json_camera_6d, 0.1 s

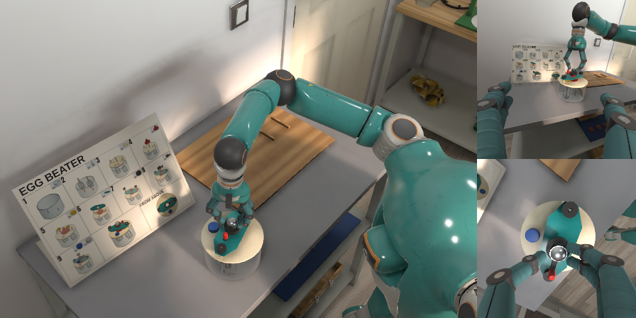R -19 151 1247, 0 70 72, 100 6 -6, 29, tips 0 -24 145, 12 23 146, -12 22 146. L 64 369 993, -49 -58 66, 87 -35 34, 126, tips 0 75 145, 12 -74 147, -12 -74 147. Base. Camera 1170, 0 -70 -72
{"right": {"position": [-0.019, 0.151, 1.247], "rotation": [0.083, -0.715, 0.694, 0.997, 0.061, -0.057], "gripper": 0.029, "thumb": [0.000, -0.024, 0.145], "index": [0.012, 0.023, 0.146], "middle": [-0.012, 0.022, 0.146]}, "left": {"position": [0.064, 0.369, 0.993], "rotation": [-0.033, -0.738, -0.674, 0.873, -0.350, 0.341], "gripper": 0.126, "thumb": [0.000, 0.075, 0.145], "index": [0.012, -0.074, 0.147], "middle": [-0.012, -0.074, 0.147]}, "base": [0.000, 0.000, 0.000]}

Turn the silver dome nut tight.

{"right": {"position": [-0.019, 0.152, 1.246], "rotation": [-0.386, -0.662, 0.642, 0.922, -0.277, 0.270], "gripper": 0.029, "thumb": [0.000, -0.024, 0.145], "index": [0.012, 0.022, 0.146], "middle": [-0.012, 0.022, 0.146]}, "left": {"position": [0.064, 0.369, 0.993], "rotation": [-0.033, -0.738, -0.674, 0.873, -0.350, 0.341], "gripper": 0.126, "thumb": [0.000, 0.075, 0.145], "index": [0.012, -0.074, 0.147], "middle": [-0.012, -0.074, 0.147]}, "base": [0.000, 0.000, 0.000]}
